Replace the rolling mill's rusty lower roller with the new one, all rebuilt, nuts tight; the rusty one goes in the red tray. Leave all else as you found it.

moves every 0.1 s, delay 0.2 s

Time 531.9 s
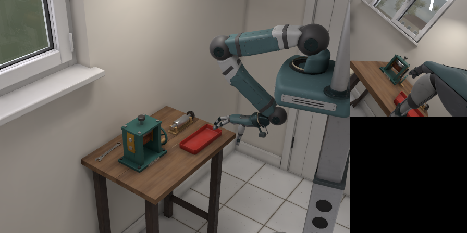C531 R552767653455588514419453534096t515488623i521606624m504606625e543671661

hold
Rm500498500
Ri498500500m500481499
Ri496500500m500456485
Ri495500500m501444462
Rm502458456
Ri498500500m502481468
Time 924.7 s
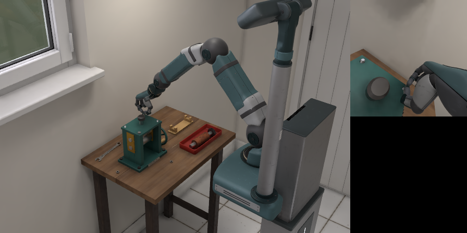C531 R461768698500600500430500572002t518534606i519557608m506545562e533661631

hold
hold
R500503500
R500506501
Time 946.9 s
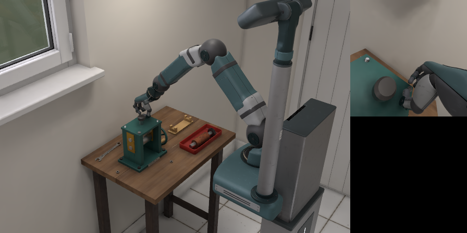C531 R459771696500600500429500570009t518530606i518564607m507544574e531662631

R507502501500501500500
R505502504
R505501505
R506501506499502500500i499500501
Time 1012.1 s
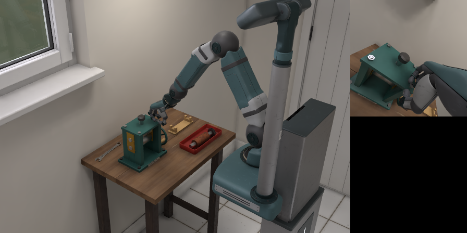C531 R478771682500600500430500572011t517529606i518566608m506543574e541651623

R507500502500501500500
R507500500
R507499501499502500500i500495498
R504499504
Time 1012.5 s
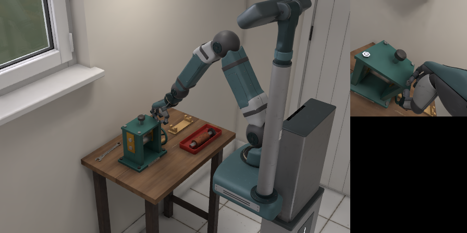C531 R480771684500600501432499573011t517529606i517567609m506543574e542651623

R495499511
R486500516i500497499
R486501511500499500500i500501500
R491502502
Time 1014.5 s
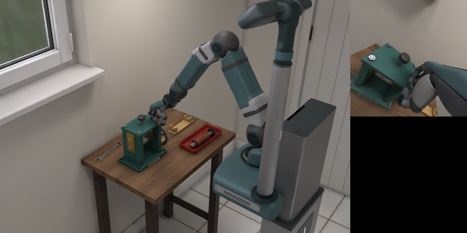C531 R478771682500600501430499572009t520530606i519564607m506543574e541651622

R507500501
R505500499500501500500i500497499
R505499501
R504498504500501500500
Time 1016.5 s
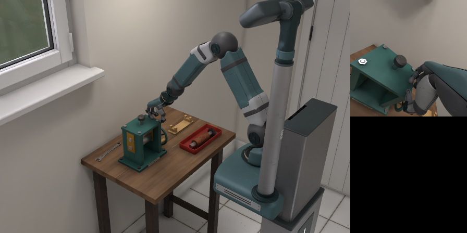C531 R475770684500600500430500571012t516527608i518565608m506543574e539653623

R509501507500502500500t492499502
R506501506t493499501
R507501506500502500500t496500501
R508501505i499497500
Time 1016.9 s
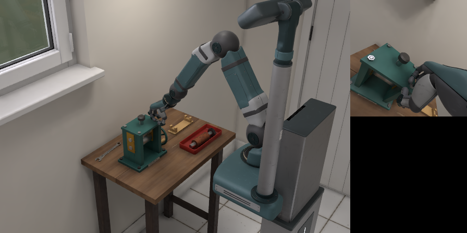C531 R478771682500600500431500572010t521530606i518566608m506543574e541651623

R506500501
R505500499500501500500i500496499
R505499500
R503499504500501500500
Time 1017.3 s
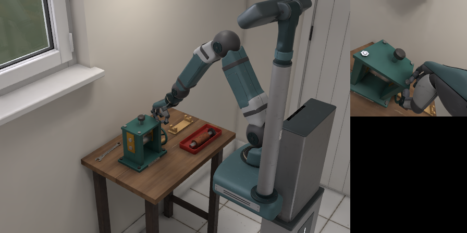C531 R481771684500600501432499574011t518529607i517567609m506543574e542651623

R494499511i500497499
R485500516i500499500
R486501511500499500500i500501500
R491501502
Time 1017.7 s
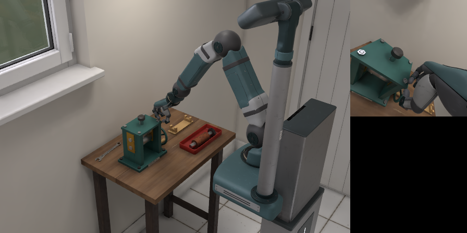C531 R481771686500600500433499574009t517530607i518563607m506543574e542652624

R495500496500499500500
R496501495500499500500t503500499
R495500494500499500500t505500499
R494500495500499500500t507500499
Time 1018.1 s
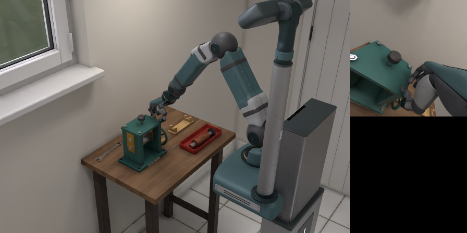C531 R477771689500600500432500574009t513530607i518564607m506543574e540654626

R493500495500499500500
R492500496500499500500t513500499
R491500495500499500500t515500499
R493499493500498500500t518501498
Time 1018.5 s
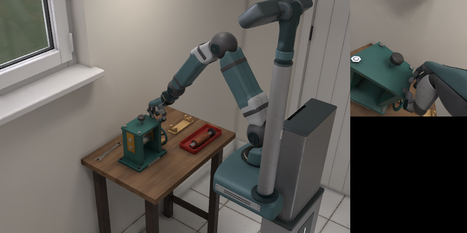C531 R476771688500600500431500573009t507529606i518564607m506543574e539654625

R499500489t521501498
R505501487500500500500t524501497
R510502491500502500500t527500498
R512502496500503500500
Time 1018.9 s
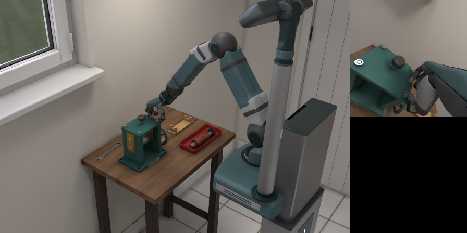C531 R474770687499600500430499571008t502531606i518564607m506543574e539654624

R510501497500502499500
Rt524495499
Rt521498498
R505501506t498499501
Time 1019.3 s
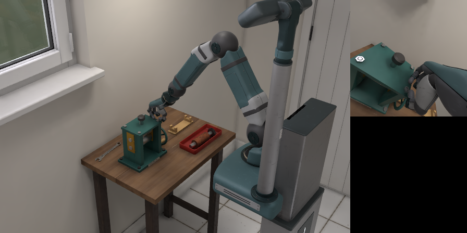C531 R477771686500600499431500572007t509532605i518564607m506543574e540653624

R507500508500501500500t493499503
R504499503500501500500t492499503
Rt493500501
hold
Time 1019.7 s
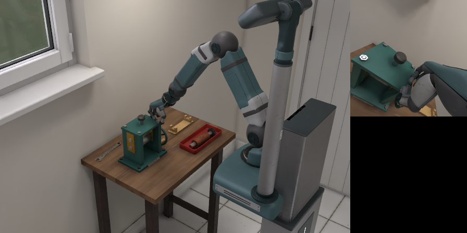C531 R478771685500600500431500573009t524530605i518564607m506543574e540653624

R500501501t497500500
R499500499
R498500498
hold
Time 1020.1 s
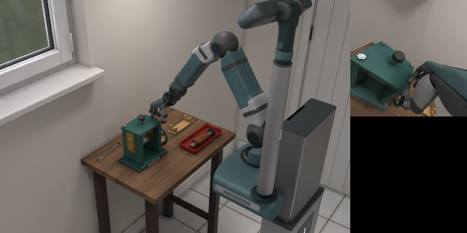C531 R478771686500600500432500573009t518529606i518564607m506543574e541653624

R495499496500499500500
R491498491500497500500
R494499489
R501500492
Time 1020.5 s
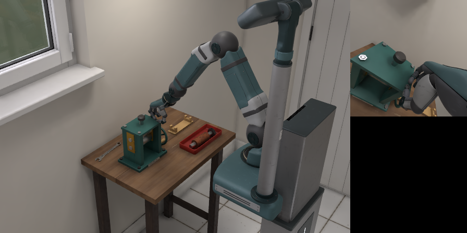C531 R477771685500600500431500573010t518529606i518564607m506543574e540653624

R504501496
R505502498
R506501502500501500500
R507500505500502500500
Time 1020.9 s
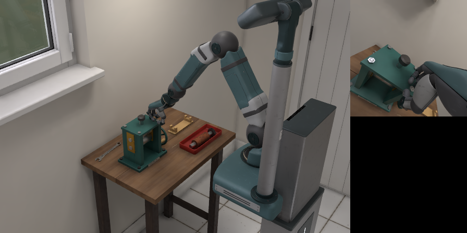C531 R477771682500600500430500571010t518529606i518564607m506543574e540652622

R508500507500502500500
R509500508500502500500
R510500507500503500500
R508499507
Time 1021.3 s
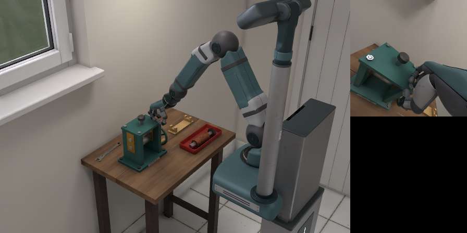C531 R478771683500600500431500572011t518529606i518567608m506543574e541652623

R500499510500502500500
R493499513
R491500510500500500500
R493501503500499500500
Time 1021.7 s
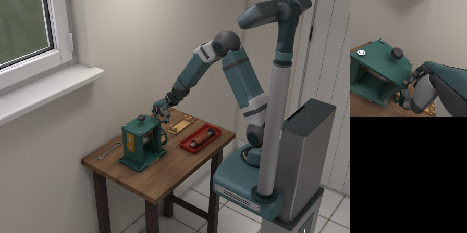C531 R481771686500600500433500575010t518529606i518565608m506543574e542652624

R494501497
R494500495500498500500
R492500494
R491500493500498500500t505500500
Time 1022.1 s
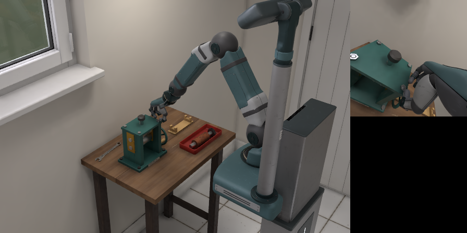C531 R478771688500600500433500574010t515529606i518565608m506543574e540654626

R490500493500498500500
R490500493501498500500t507502499
R498500492t505503498
R508499489500499500500t500501500
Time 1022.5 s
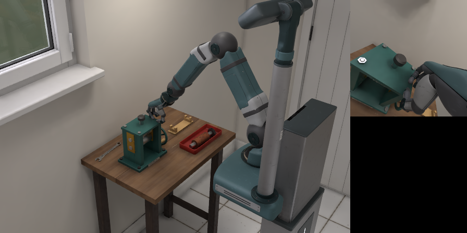C531 R475771685500600500431500572012t516527608i518565608m506543574e539653624

R510499491500500500500t498500500
R507501497500501500500
R506502502
R507500505500502500500
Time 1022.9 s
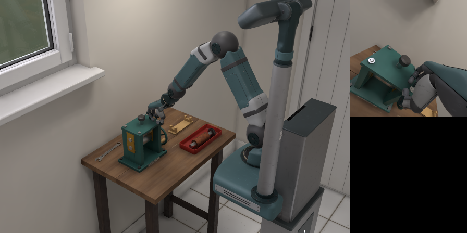C531 R476771681500600500429500571009t519530606i518565608m506543574e540652622

R507500506500502500500
R509500508500502500500i499500500
R512499511500503500500
R514499513499504500500
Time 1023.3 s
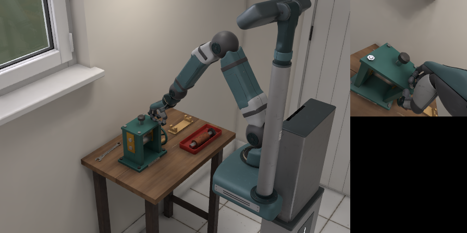C531 R478771682500600500431500572010t518529606i519565607m506543574e541652623

R509498517
R503498521i498498500
R493500511
R489502500
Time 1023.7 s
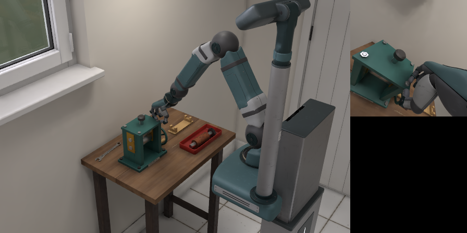C531 R481771686501600500433500574010t518529606i518565608m506543574e542652624

R492501495500498501500
R493500495
R491500493500498500500
R490500493500498500500
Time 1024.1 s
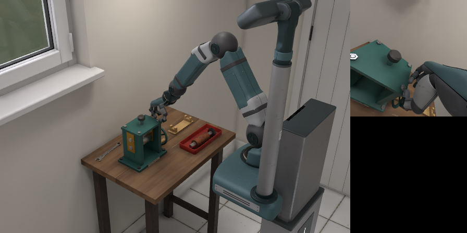C531 R478771688500600500433500574010t516529607i518564608m506543574e540654626

R490500494501498500500t507502499
R491499495501498500500t507503498
R498499494
R506498494t500501500
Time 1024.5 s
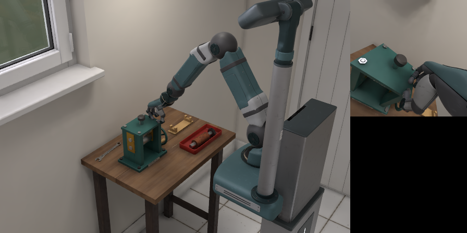C531 R475771685500600500430500572012t517527608i518564608m506543574e539654624

R510499499500501500500t498500500
R510501506500503500500
R507502507
hold
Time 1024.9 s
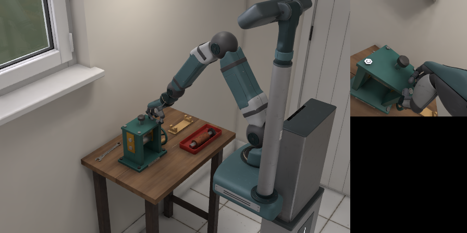C531 R476770683500600500430500571009t519530606i518564608m506543574e540652623

hold
hold
R500488500t499490501i499511500
R500475499500499499500t498486502i498515501
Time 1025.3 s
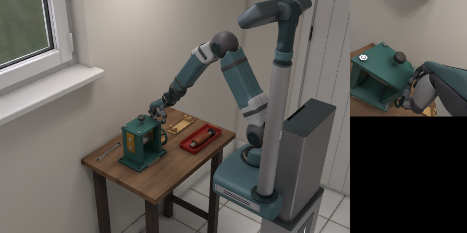C531 R478771685500600500432500573009t518530606i518564608m506543574e541653624

R501465496500496497500
R503463494500493494500t499493501
R504471492499490491500
R506482490499488489500
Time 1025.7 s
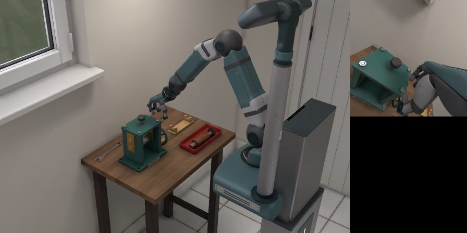C531 R478762684502600500430501571028t516518608i516577609m506543574e544649620

R506489489499486488500
R506490489499486488500
R506490489498486489500
R506489489498486490500
